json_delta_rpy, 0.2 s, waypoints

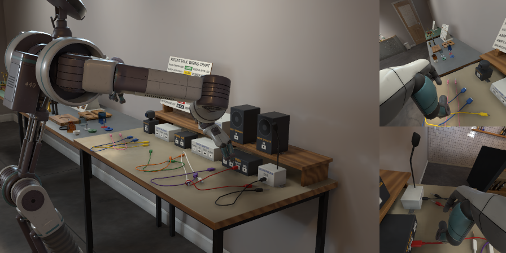R 716 -239 894, 35 -10 -93, -34 -94 -3, 16, tips 24 33 133, 26 83 136, 9 54 93. L 572 511 1037, 25 0 -97, 0 -100 0, 20, tips 24 -30 134, 25 -87 135, 8 -54 93. Base. Camera -589 -1731 1571, 57 78 -26, 81 -59 0

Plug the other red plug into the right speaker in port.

{"right": {"position": {"x": -12.8, "y": -48.7, "z": -11.0}, "rotation": {"roll": -0.9, "pitch": 0.5, "yaw": -9.8}, "thumb": {"thumb_x": 0.1, "thumb_y": 0.1, "thumb_z": 0.0}, "index": {"index_x": 0.1, "index_y": 0.4, "index_z": -0.8}, "middle": {"middle_x": 0.0, "middle_y": 0.6, "middle_z": -0.3}}, "left": {"position": {"x": 0.4, "y": -0.1, "z": -0.8}, "rotation": {"roll": 0.0, "pitch": 0.1, "yaw": 0.0}, "thumb": {"thumb_x": 0.0, "thumb_y": 0.0, "thumb_z": 0.1}, "index": {"index_x": 0.3, "index_y": -0.2, "index_z": 0.1}, "middle": {"middle_x": 0.0, "middle_y": -0.2, "middle_z": -0.1}}, "base": {"forward": 0.3, "left": 0.0, "turn_left": 0.0}}
